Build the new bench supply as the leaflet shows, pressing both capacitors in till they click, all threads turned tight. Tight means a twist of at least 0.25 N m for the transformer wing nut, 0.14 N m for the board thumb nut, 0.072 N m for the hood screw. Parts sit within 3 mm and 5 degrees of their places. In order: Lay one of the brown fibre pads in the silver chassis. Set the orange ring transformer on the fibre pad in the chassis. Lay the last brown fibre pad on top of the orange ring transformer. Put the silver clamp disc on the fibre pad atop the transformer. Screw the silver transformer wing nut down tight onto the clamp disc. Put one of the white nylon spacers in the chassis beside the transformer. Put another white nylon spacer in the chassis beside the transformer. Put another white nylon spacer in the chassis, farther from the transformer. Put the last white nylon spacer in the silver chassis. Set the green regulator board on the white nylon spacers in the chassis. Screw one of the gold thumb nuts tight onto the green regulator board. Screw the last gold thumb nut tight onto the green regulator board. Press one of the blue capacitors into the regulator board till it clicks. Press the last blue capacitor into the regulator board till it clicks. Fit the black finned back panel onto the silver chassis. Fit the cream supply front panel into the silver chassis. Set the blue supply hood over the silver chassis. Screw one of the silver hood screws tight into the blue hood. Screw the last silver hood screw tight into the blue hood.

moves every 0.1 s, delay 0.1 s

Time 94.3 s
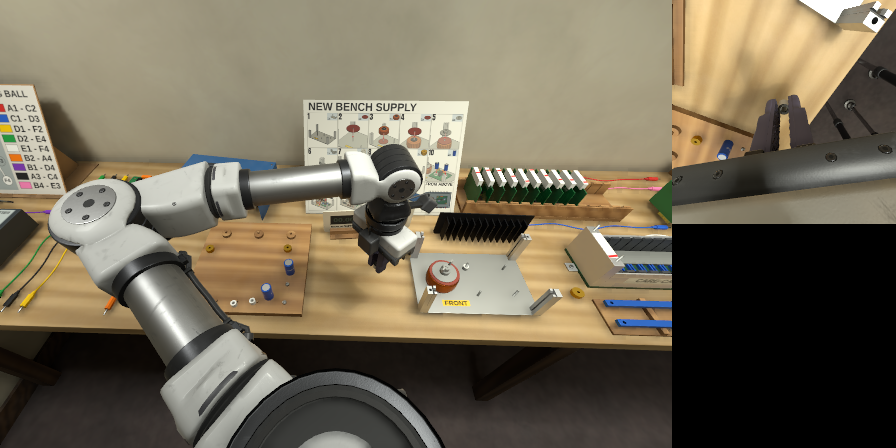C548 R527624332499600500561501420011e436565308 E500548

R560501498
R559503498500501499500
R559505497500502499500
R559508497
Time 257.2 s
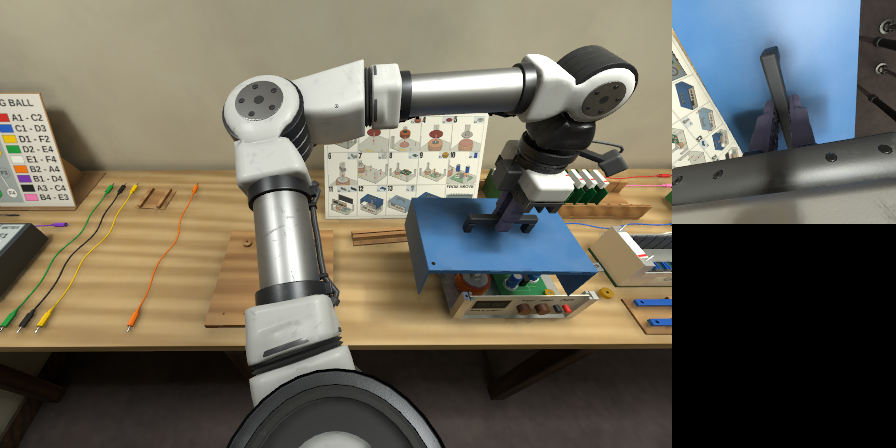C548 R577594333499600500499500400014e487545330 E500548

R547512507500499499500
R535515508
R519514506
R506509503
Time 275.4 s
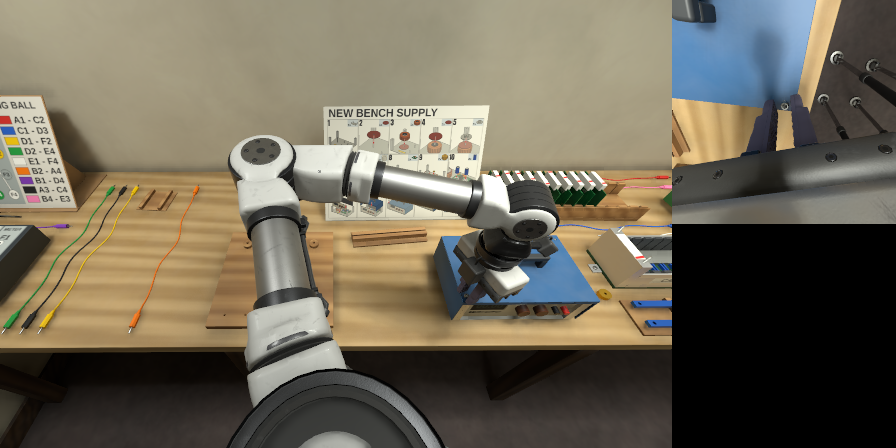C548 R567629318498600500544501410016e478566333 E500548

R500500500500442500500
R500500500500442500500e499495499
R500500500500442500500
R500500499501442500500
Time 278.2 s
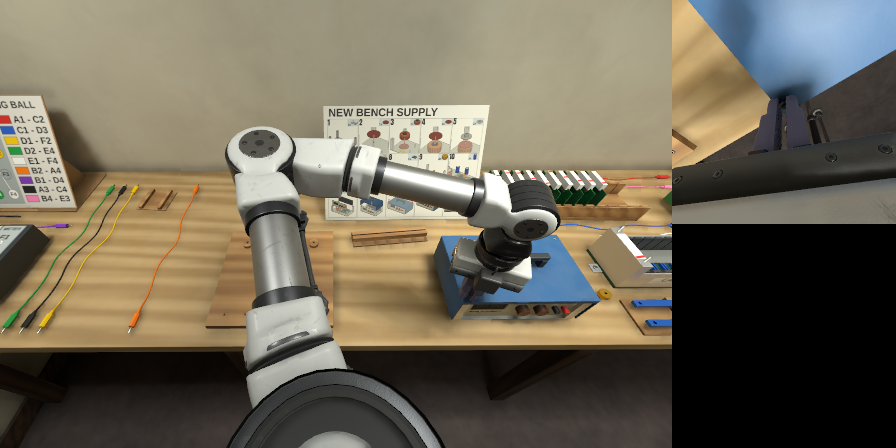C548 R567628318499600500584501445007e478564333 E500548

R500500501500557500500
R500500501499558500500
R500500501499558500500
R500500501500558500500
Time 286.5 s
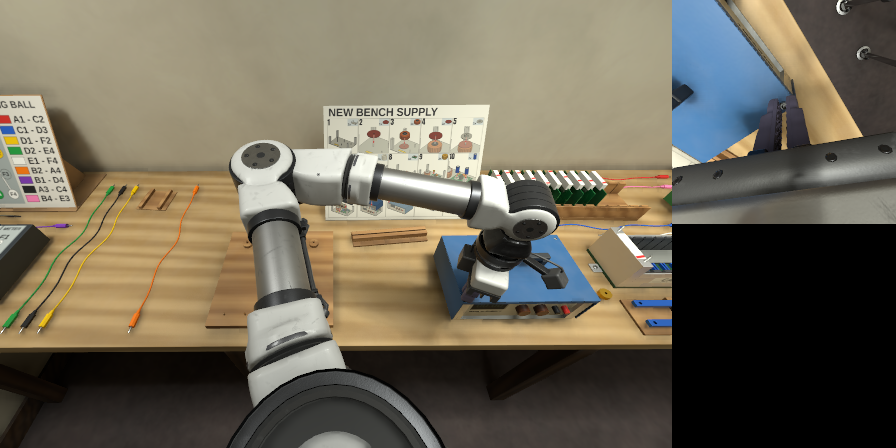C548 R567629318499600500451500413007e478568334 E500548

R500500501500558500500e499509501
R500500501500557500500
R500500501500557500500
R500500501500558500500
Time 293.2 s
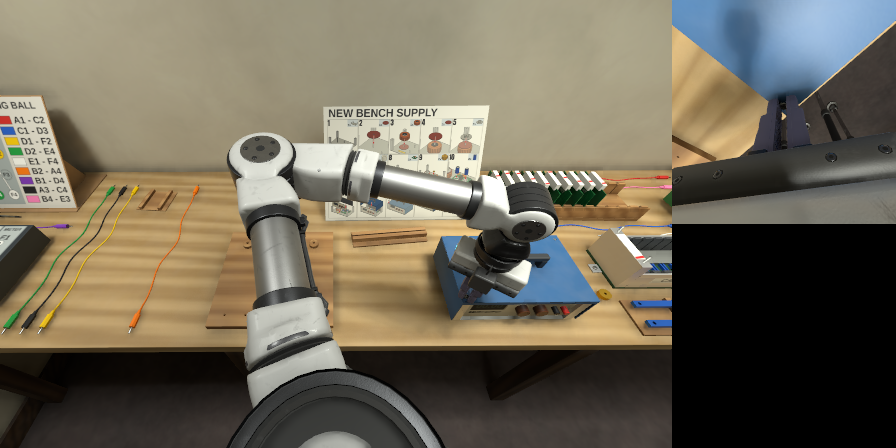C548 R567629318499600500578501437008e478566333 E500548

R500500501500558500500
R500500501499558500500
R500500501499558500500e500507500
R500500501500558500500
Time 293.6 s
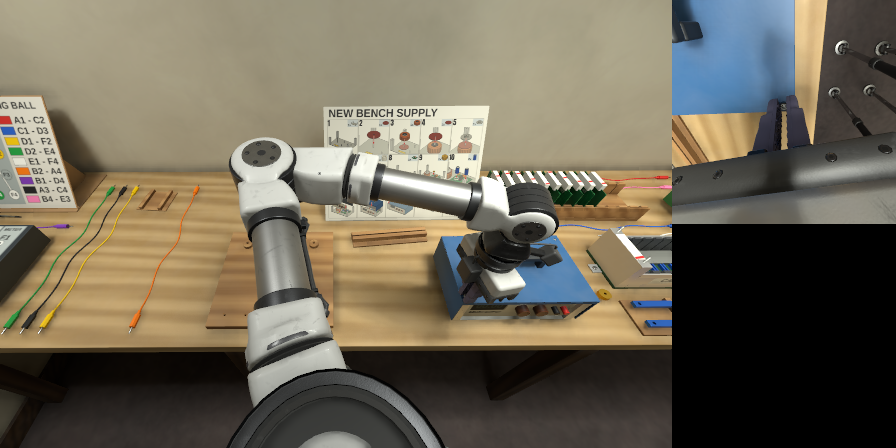C548 R567630318499600500509501400008e478567334 E500548

R500500501500558500500
R500500501500558500500
R500500501500557500500
R500500501500557500500
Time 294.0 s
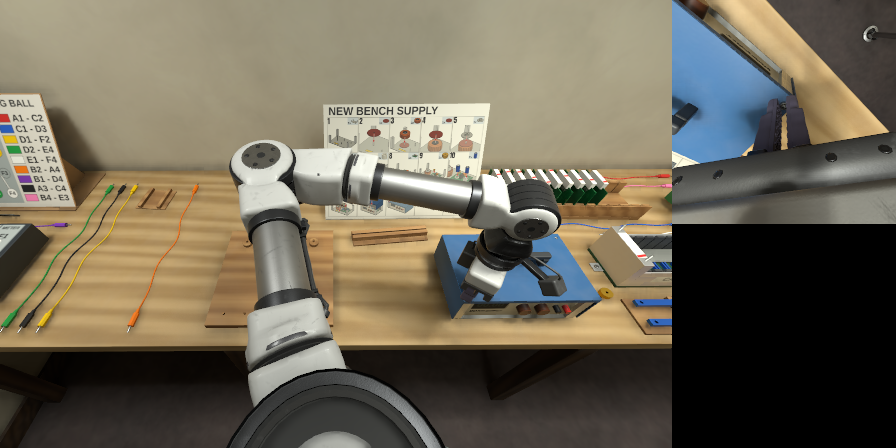C548 R567628318499600501434500425008e478568334 E500548

R500500501500558500500
R500499501500558500500
R500499501500558500500
R500499501500558500500
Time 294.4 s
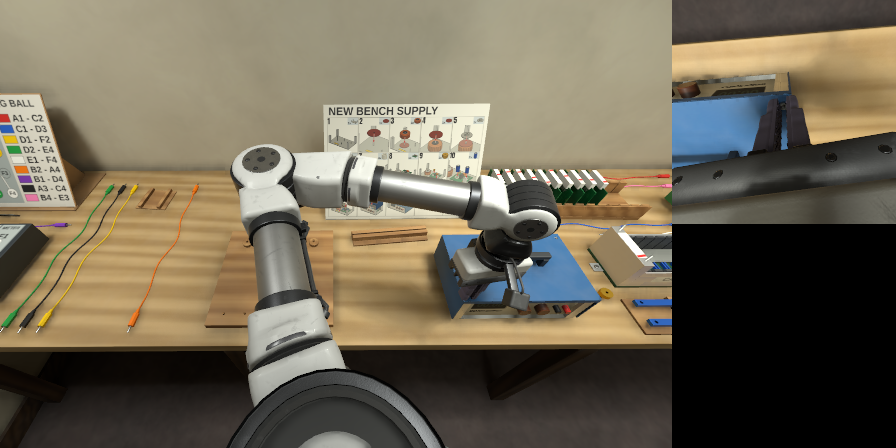C548 R567628318499600501400499505008e478571334 E500548

R500499501500558500500
R500499501500557500500e500507501
R500499501500557500500
R500499501500558500500
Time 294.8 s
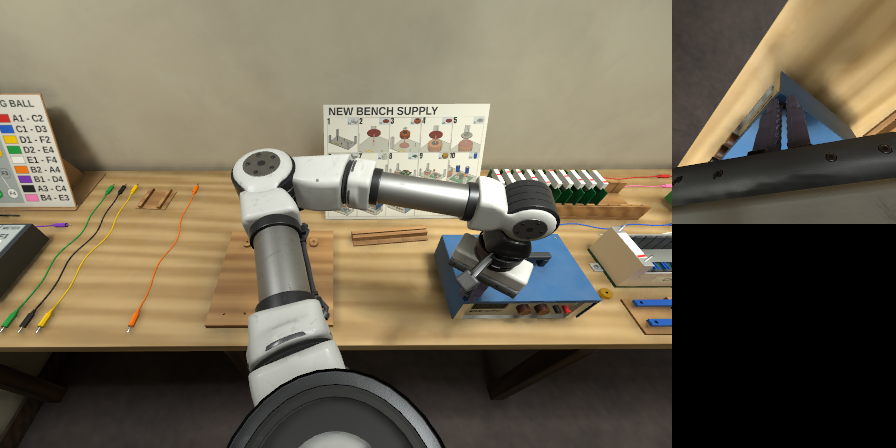C548 R567629318499600501427499568008e477573334 E500548

R500499501500555500510
R500499501500536500508
hold
hold
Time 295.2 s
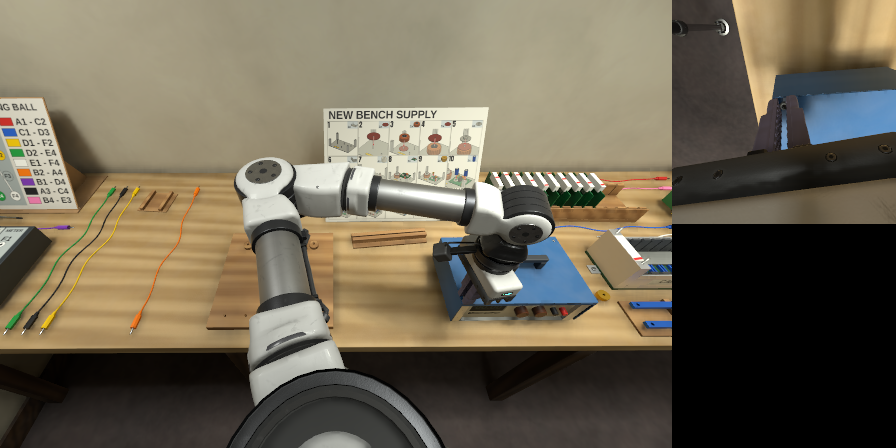C548 R567631318499600500488500599008e477576334 E500548

hold
hold
R500501499500500500500
hold
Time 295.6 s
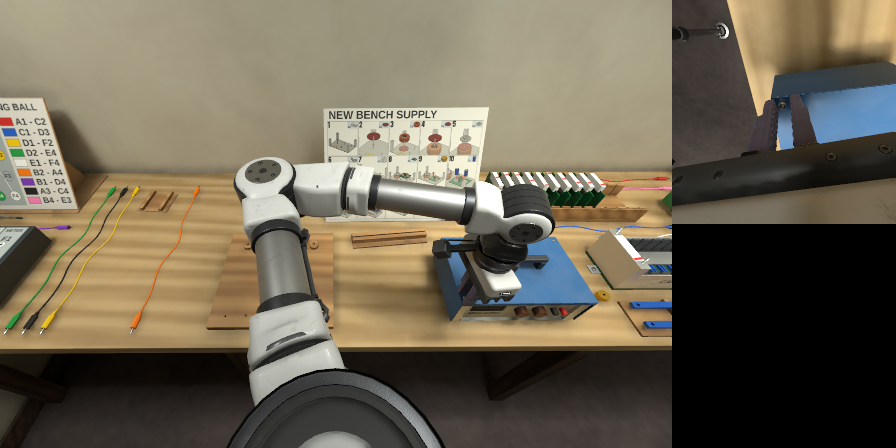C548 R567630318499600501490499599016e477576334 E500548

R500500500
hold
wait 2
R500500500500478500500
R500500500500455500500
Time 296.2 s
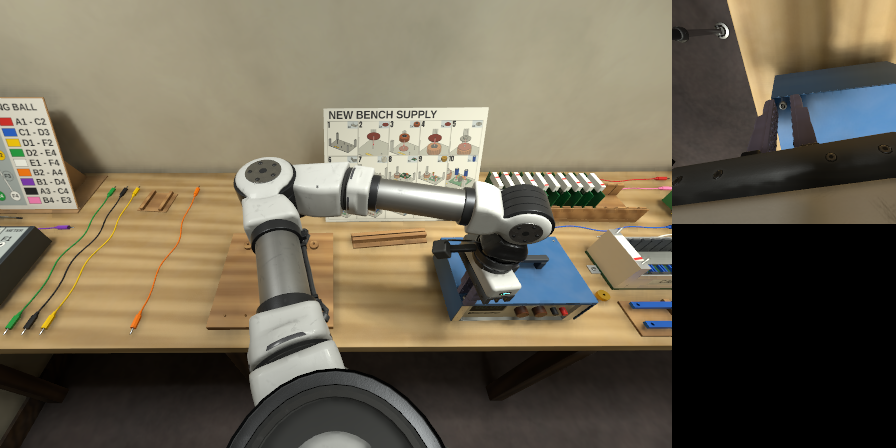C548 R567630318499600501489499599016e477576334 E500548

R500500500500443500500
R500500500500442500500
R500500500500442500500e501499500
R500500500500442500500
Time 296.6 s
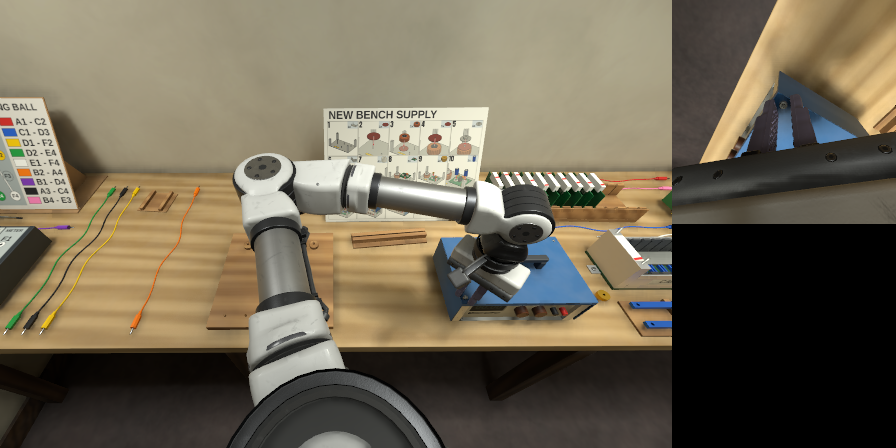C548 R567631318499600501422499563016e477574334 E500548

R500500500500443500500
R500500500501442500500
R500500500501442500500e502498500
R500500499500442500500
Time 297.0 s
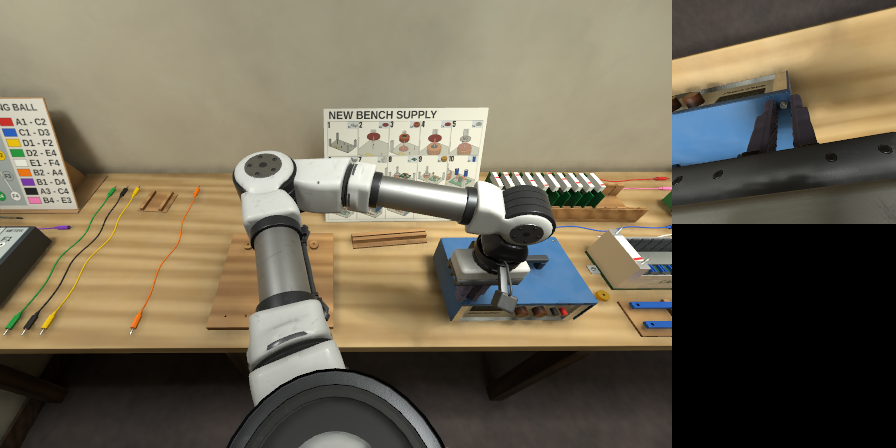C548 R567631318499600501401499488016e478573334 E500548

R500500500500442500500
R500499500500442500500
R500500500500443500500e499498500
R500500500500442499500
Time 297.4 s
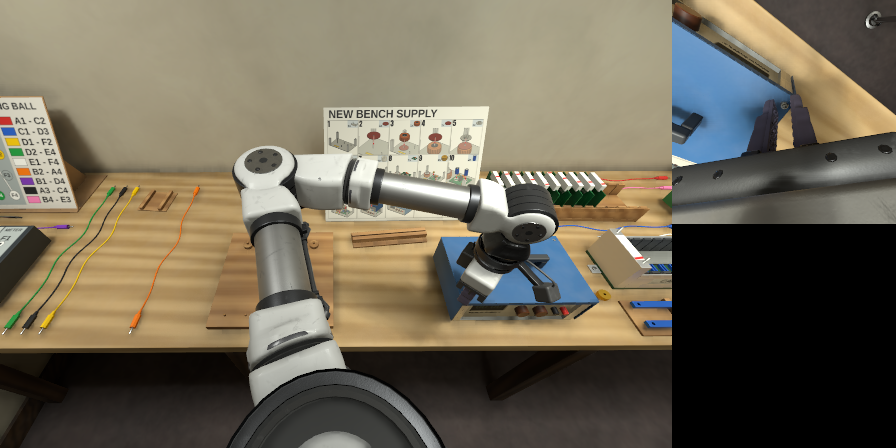C548 R567630318498600501440500420016e478571334 E500548

R500500500501442500500
R500500500501442500500
R500500500500443500500e499499500
R500500500500442500500
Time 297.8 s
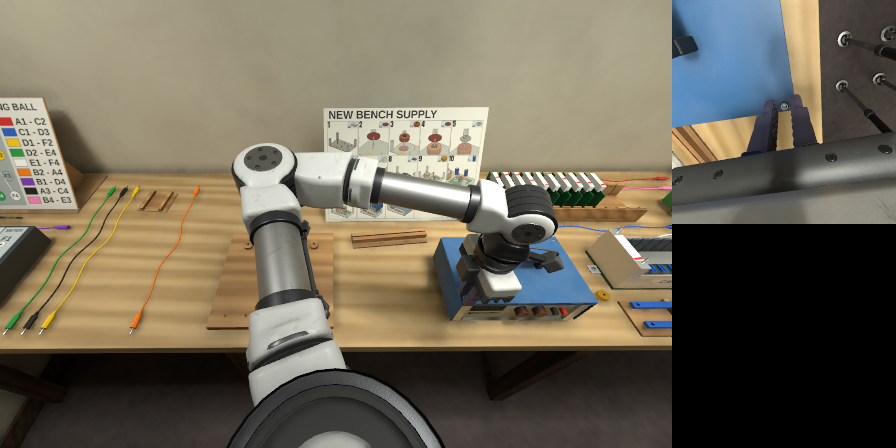C548 R567631318499600500525501403016e478570334 E500548

R500500500500442500500
R500501500500442500500
R500500500500442500500
R500500500501442500500
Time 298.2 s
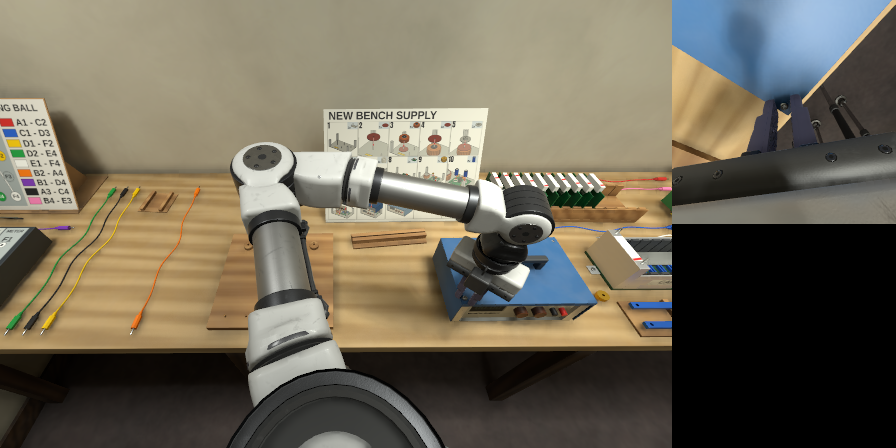C548 R567631318499600500582501443016e478569334 E500548

R500500500501442500500e501495499
R500500500500443500500
R500499500500443500500
R500499500500442500500e501493499
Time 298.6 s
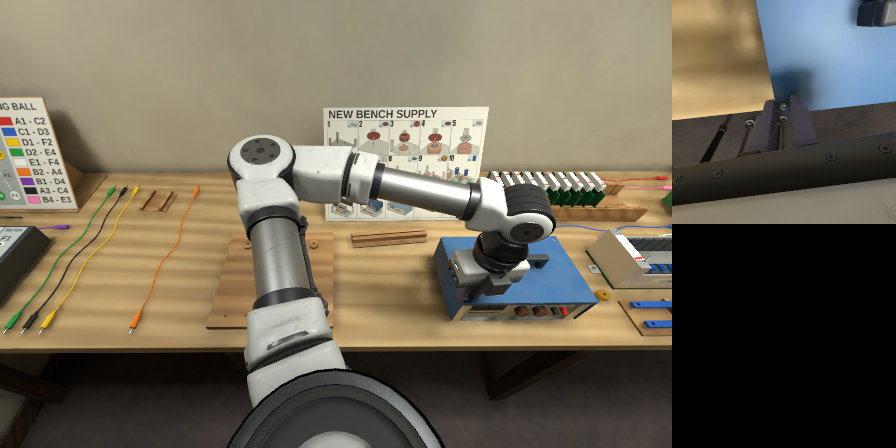C548 R567630318499600500598501519016e478566333 E500548

R500500499500442500500
R500501500500446500500
R500500500501464500500e500498500
R500500500
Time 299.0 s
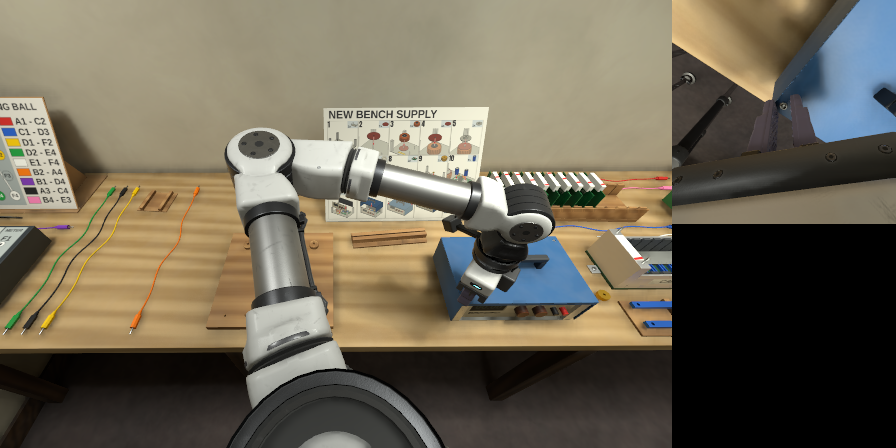C548 R567630318499600500558500582016e477563333 E500548

hold
R500500500500500500484
R500500500
hold
hold
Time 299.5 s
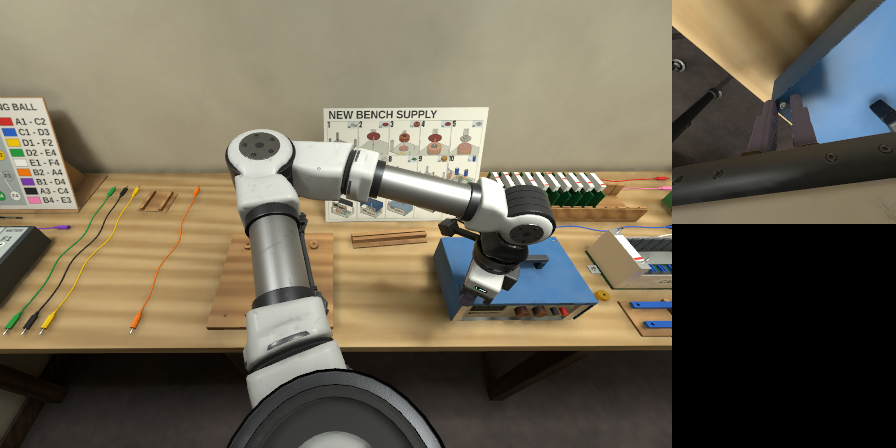C548 R567630318500600501553499585014e477564333 E500548

hold
hold
R500500500500504500500
R500500500500522500500
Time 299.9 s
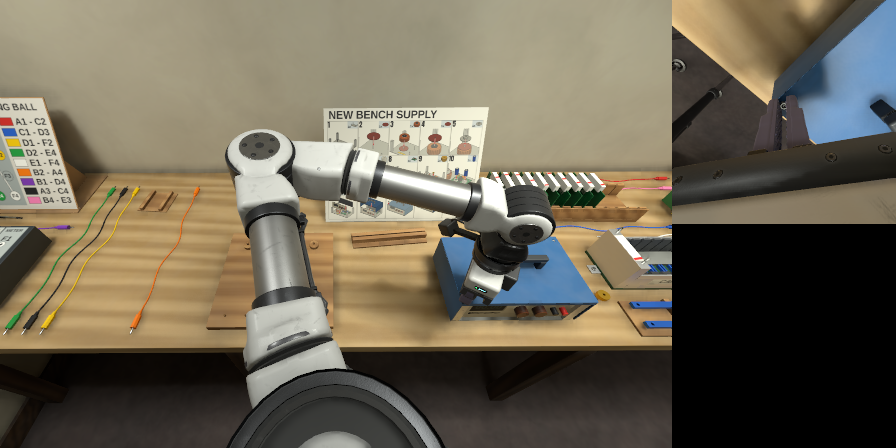C548 R567630318500600501554500584007e477564333 E500548

R500500500500541500500
R500500500499553500500
R500500501499555500500
R500500501500555500500
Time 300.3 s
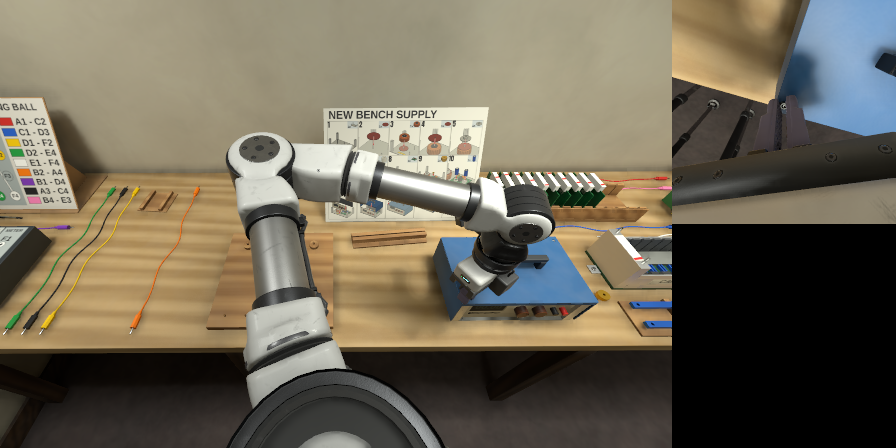C548 R567630318499600500594501534007e477566333 E500548

R500500501500555500500
R500500500500556500500
R500500500500556500500e501508501
R500500501500556500500
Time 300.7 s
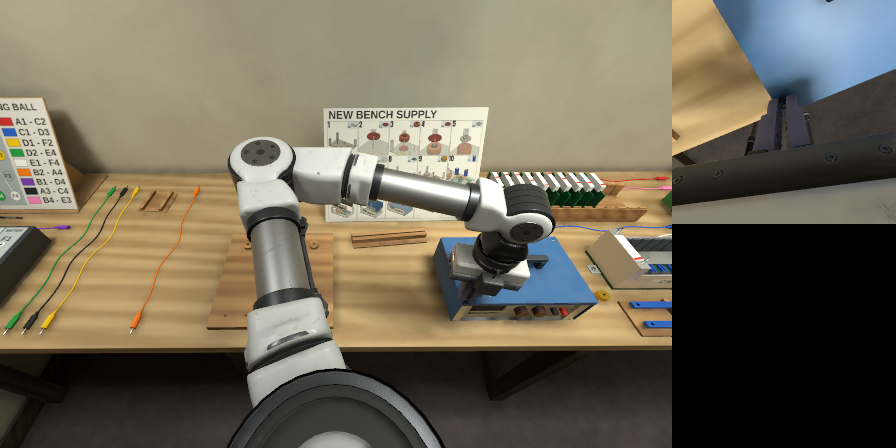C548 R567630318499600500595501468007e477567333 E500548

R500500501500555500500
R500500501500555500500
R500500501500555500500
R500500501500556500500
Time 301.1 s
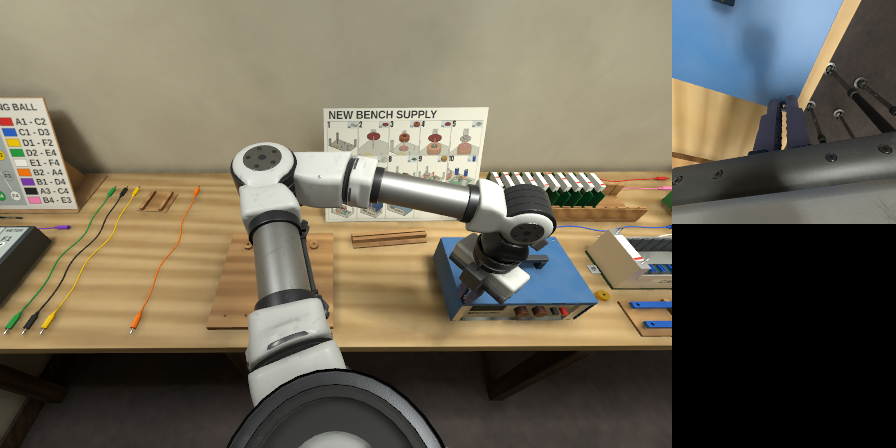C548 R567631318499600500537501407007e478570334 E500548

R500500501500556500500
R500500501500556500500
R500500501500555500500e500506500
R500500501500555500500
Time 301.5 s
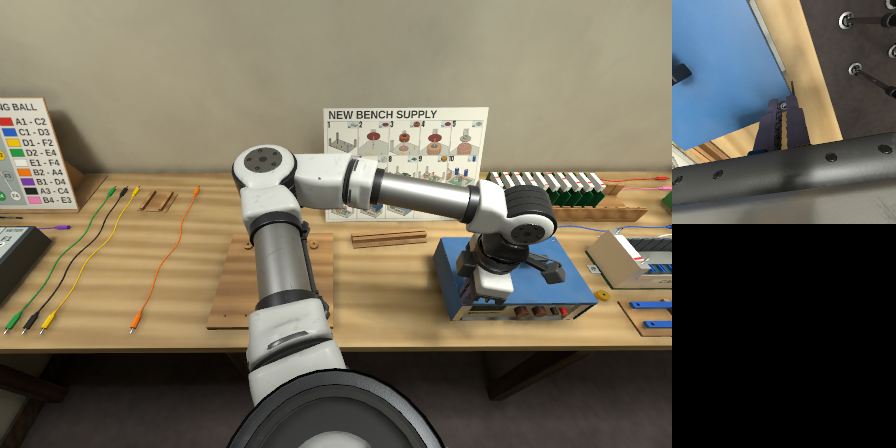C548 R567630318499600501470500404007e478570334 E500548

R500500501500555500500
R500500501500556500500
R500500501500553500500
R500500500500535500500
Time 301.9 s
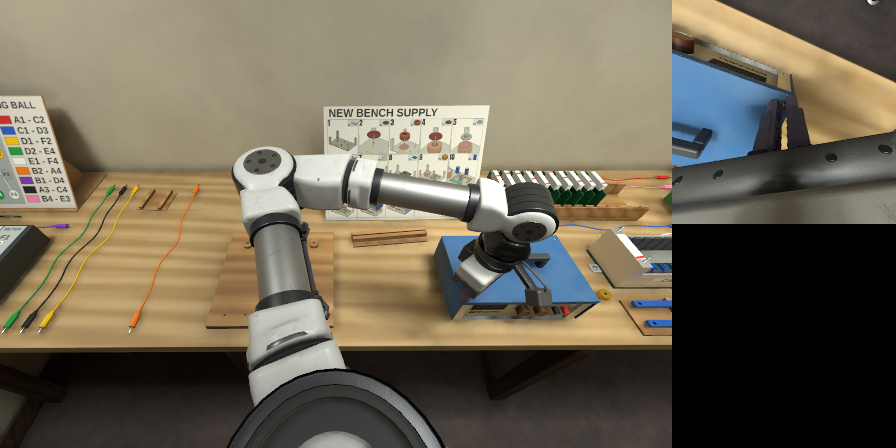C548 R567629318499600501409499459008e478571334 E500548

hold
hold
hold
R500500500500509500500
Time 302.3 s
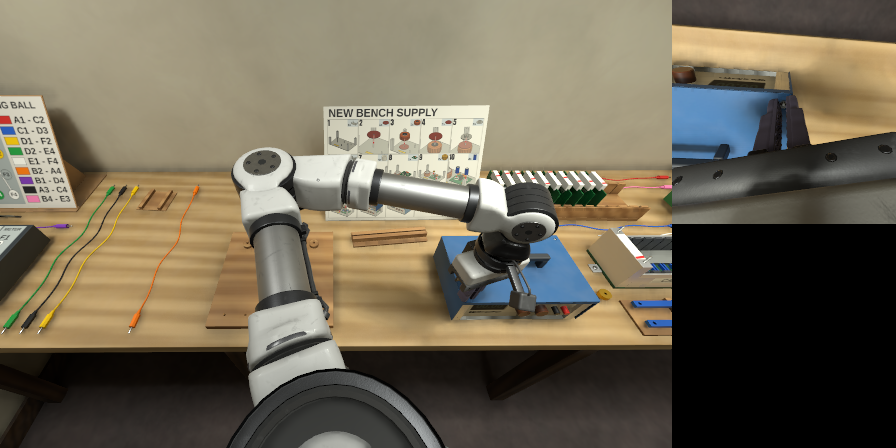C548 R567629318499600501404499471007e478571334 E500548

R500500500499516500500
R500500500499514500500
hold
hold
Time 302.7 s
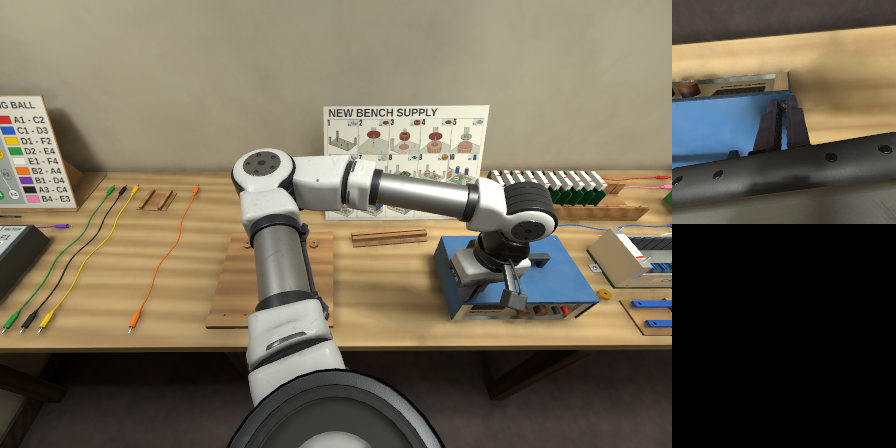C548 R567629318499600501401499486007e477572334 E500548

hold
R500500500500508500500
R500500500500516500500
R500500500500514500500
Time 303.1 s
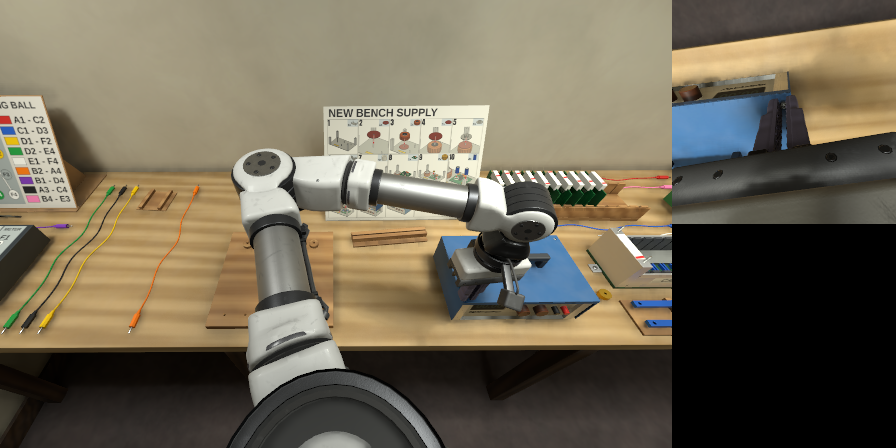C548 R567629318499600501400499493007e477572334 E500548

hold
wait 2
R500500500500500500510
R500500500500500500509
hold
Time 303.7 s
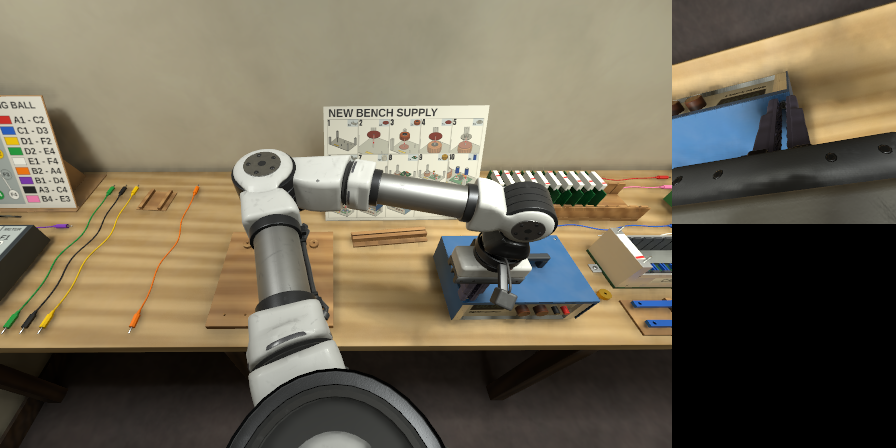C548 R567629318499600501400499502007e477572334 E500548

hold
hold
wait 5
R500494500
R499489500500499500500
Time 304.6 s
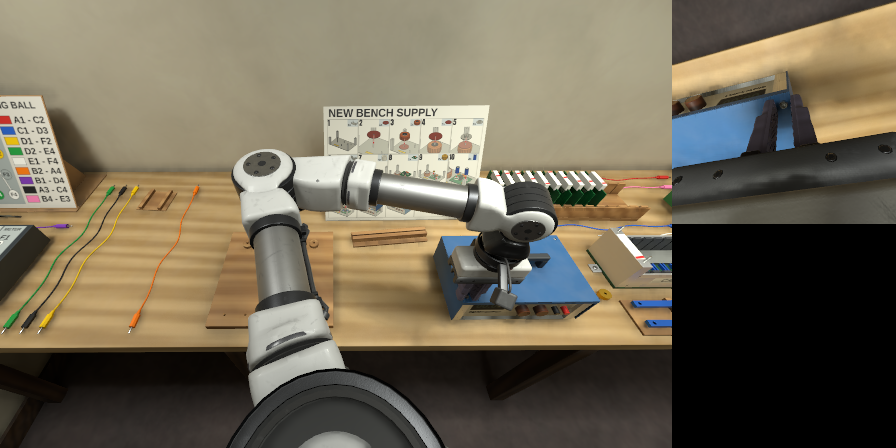C548 R567629318499600501400499502016e477572334 E500548

R493486500500492500500
R485488500500485500506
R476492500500480500500
R470497500500480500500
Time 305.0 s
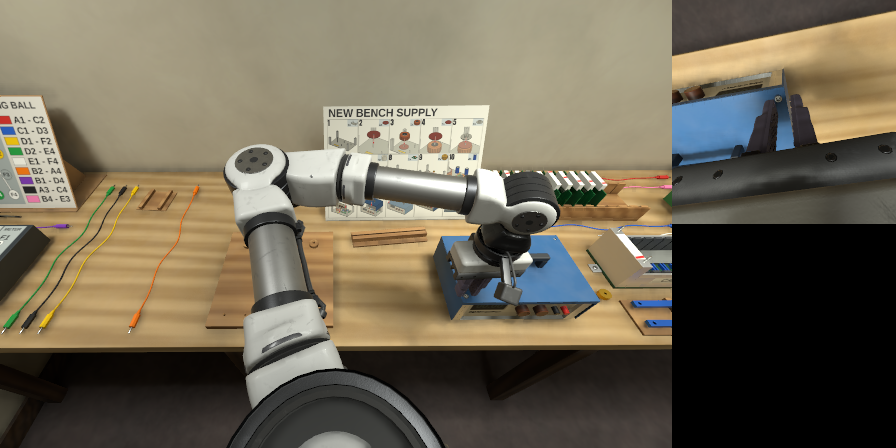C548 R564625318499600501400499492016e475569333 E500548

R466501500500480500500
R465504500500480500500
R465506500500479500500
R465507500500479500500
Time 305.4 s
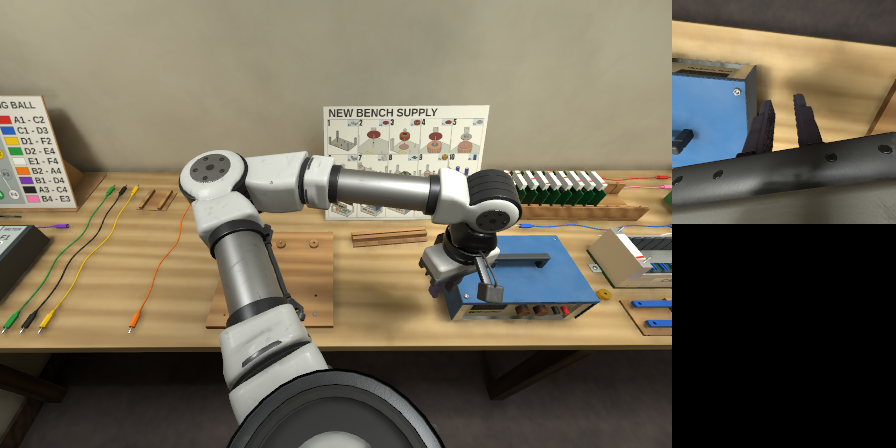C548 R551624318499600501407500464022e461569327 E500548

R465508500500480501500e466506478
R465508500500480501500
R466509500500480500500
R465509500500480500500
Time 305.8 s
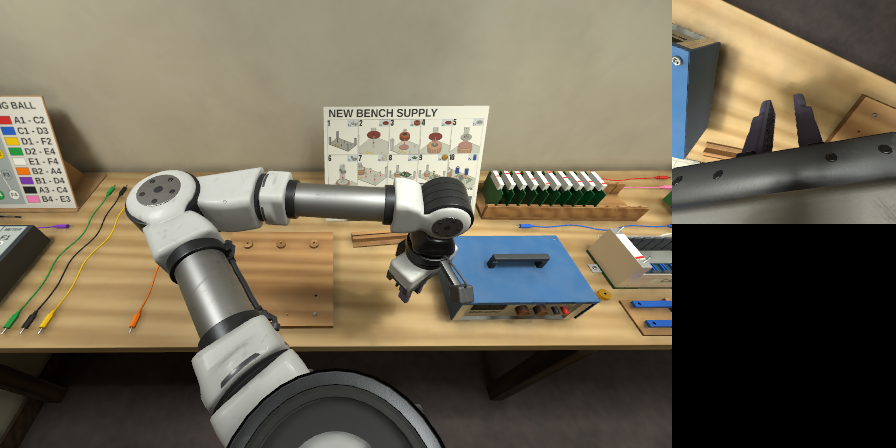C548 R537628318499600501421499439022e447571318 E500548

R465509500500480500500
R466510500500480500500
R466510500500480500500
R466510500500480500500
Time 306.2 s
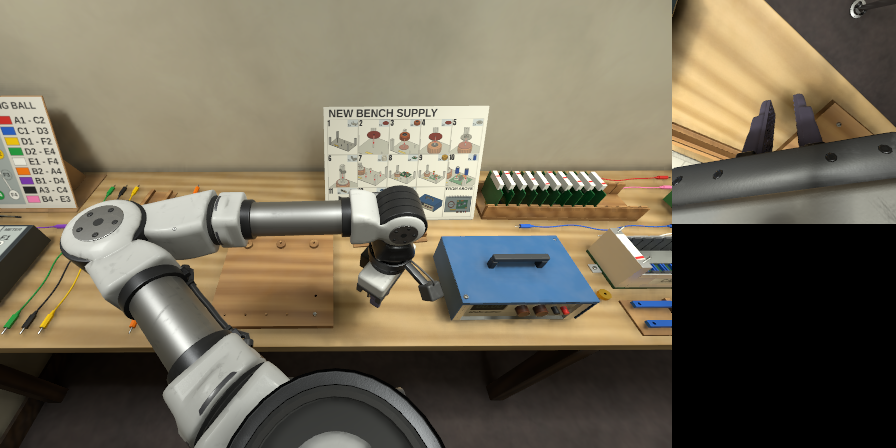C548 R521632319499600500444500417022e430573301 E500548

R466510500500480500500
R466511500500480500500
R466510500500480501500
R466510501500480501500e483507464
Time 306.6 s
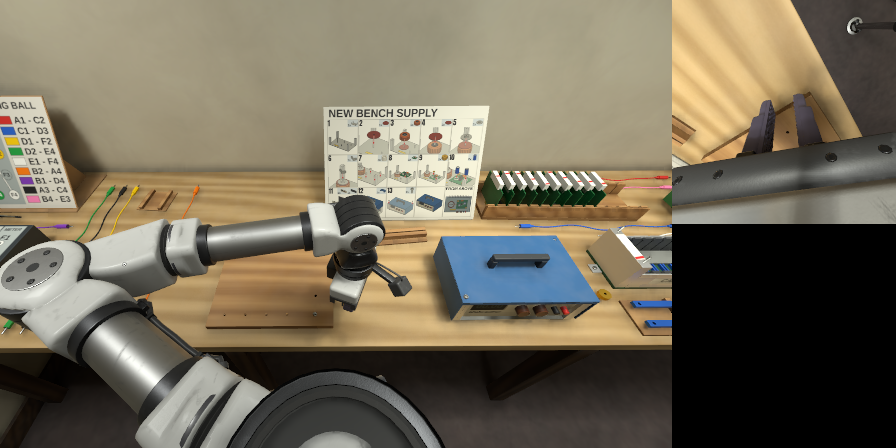C548 R509636319500600500466500406022e423574290 E500548

R469510501500480500500
R472510500500479500500
R477509500500480500500
R483508500500481500500
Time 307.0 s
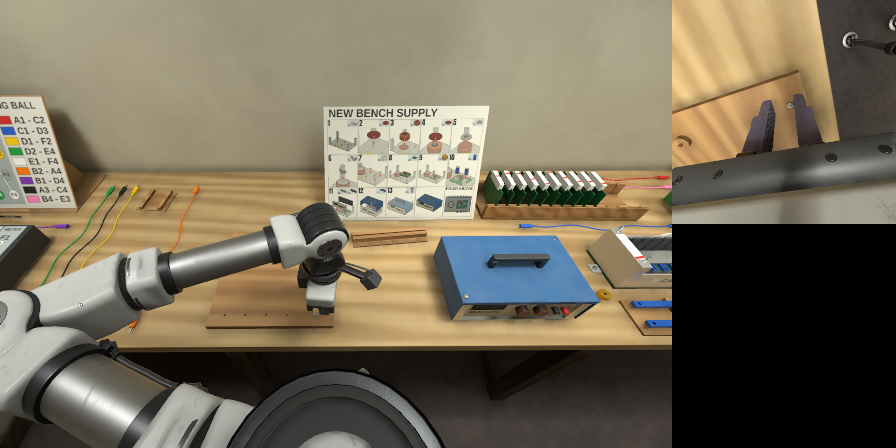C548 R497640319499600500494500400022e417577276 E500548

R490508500500488500500
R497507500
R500505500
hold
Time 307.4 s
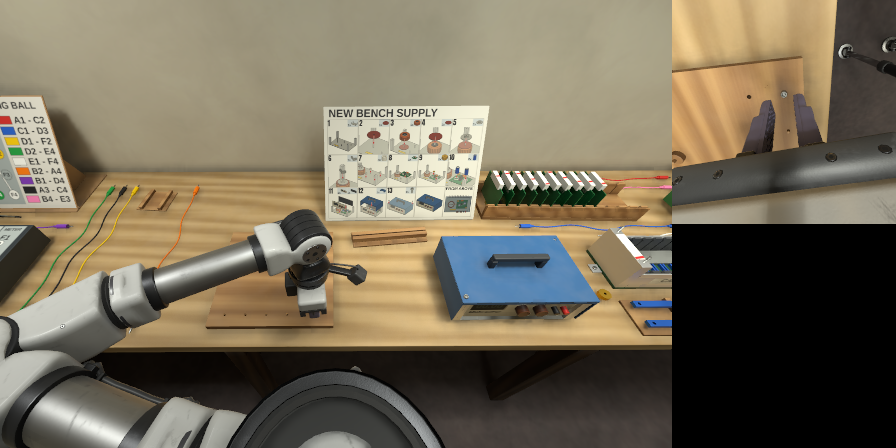C548 R492643319499600500512500401022e415579270 E500548

hold
hold
R500505500
R500511500
R500515500
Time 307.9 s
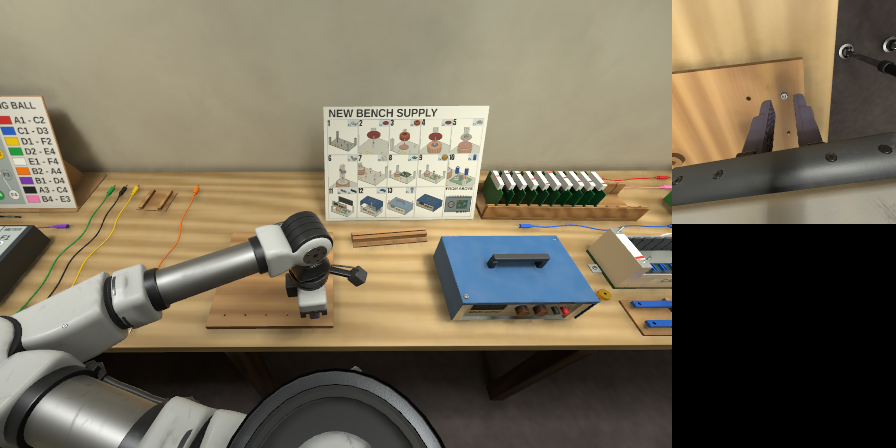C548 R492644319499600500511500401022e415579271 E500548

R499515500
R500510500
hold
hold
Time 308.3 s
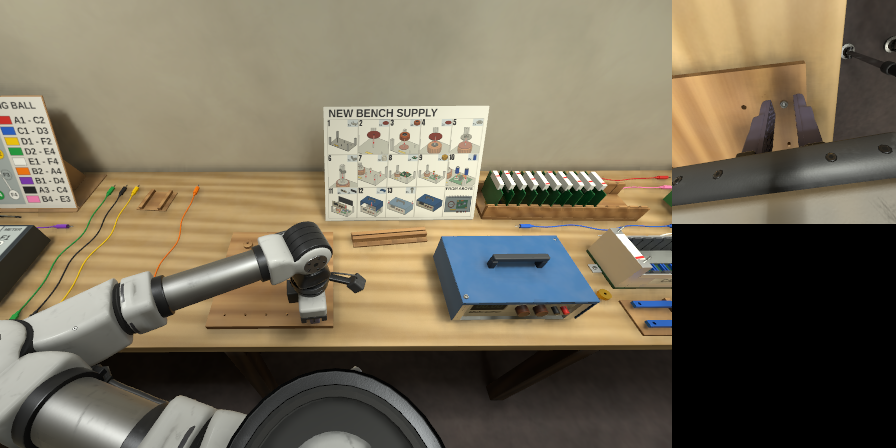C548 R492650319499600500511500401022e416582271 E500548

R500500500500499500478
hold
hold
hold
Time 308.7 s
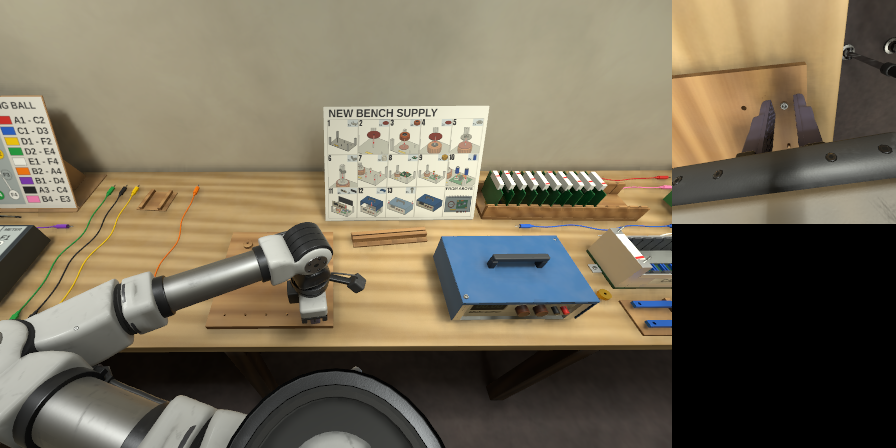C548 R492650319499600500512500401015e416582271 E500548

hold
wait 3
R500496500
R500491500
R500486500
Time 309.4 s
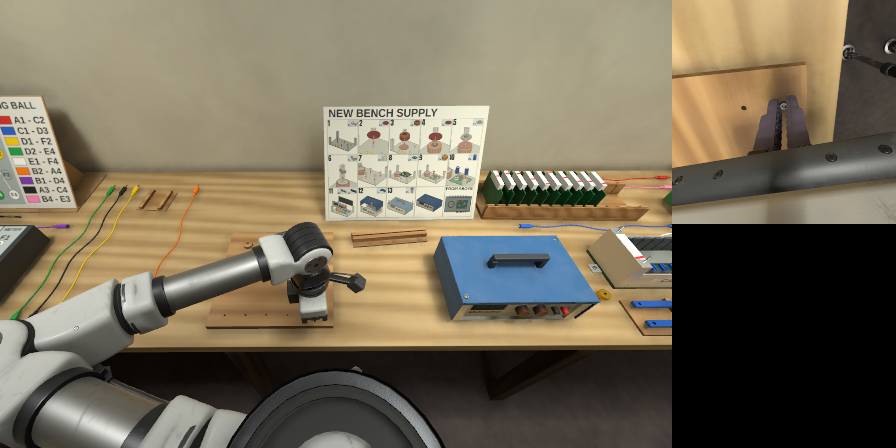C548 R492649319499600500512500401007e416581271 E500548

R501482500500499500500
R509475502500492500500
R518471505500485500500
R530472508500481500500
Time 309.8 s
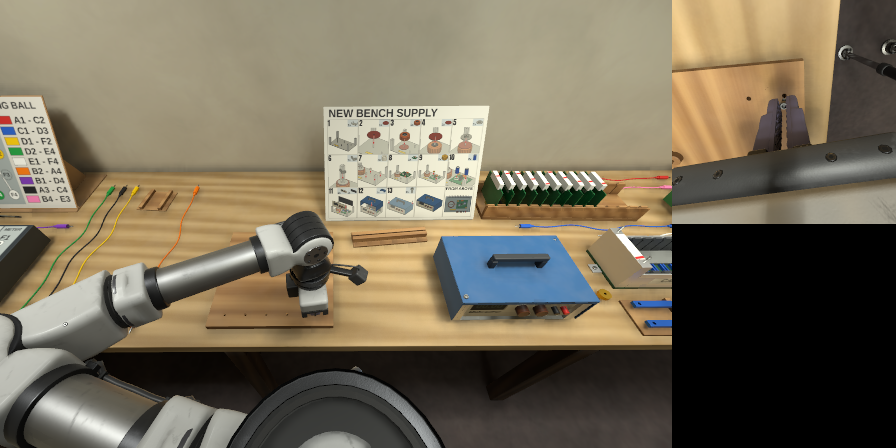C548 R493642319499600500516500401007e416578272 E500548

R538476510499480500500e519492548
R543479511500479500500
R544482512500479500500
R545485512500479500500
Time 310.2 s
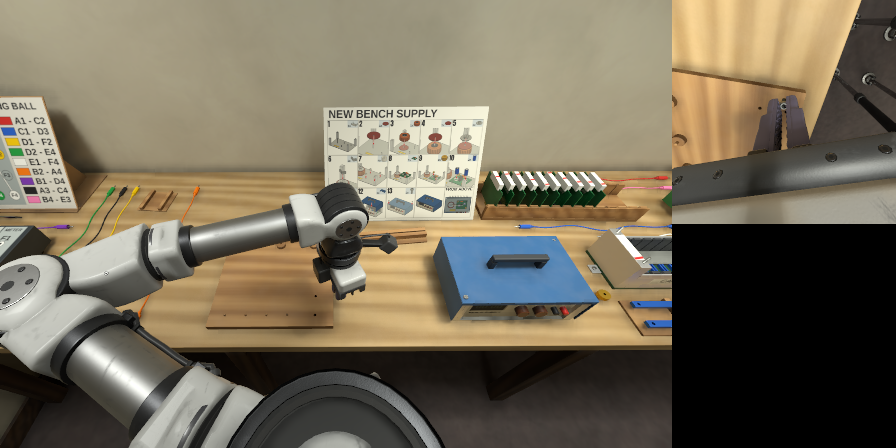C548 R507632323499600500542500409007e423574289 E500548

R545486512500479499500
R545486512500479499500
R545487512500480499500
R546488512500480500500
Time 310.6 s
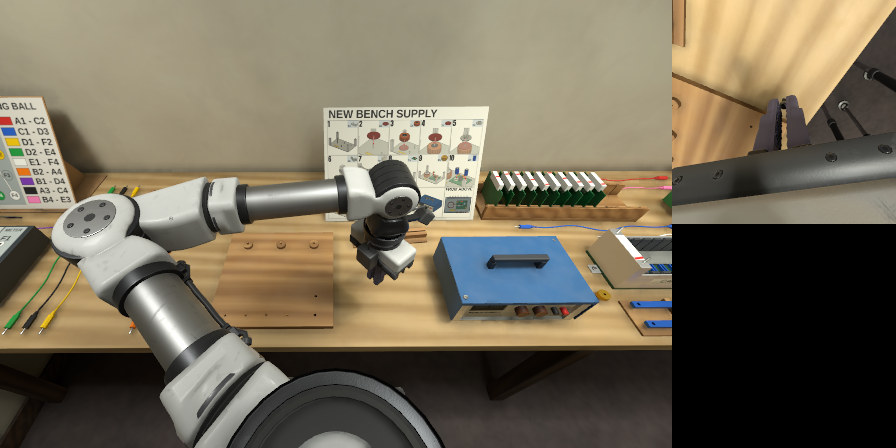C548 R525626327499600500567500426007e437569308 E500548

R546489512501479500500
R546489512501479500500
R546490512500479499500
R546490512500480499500
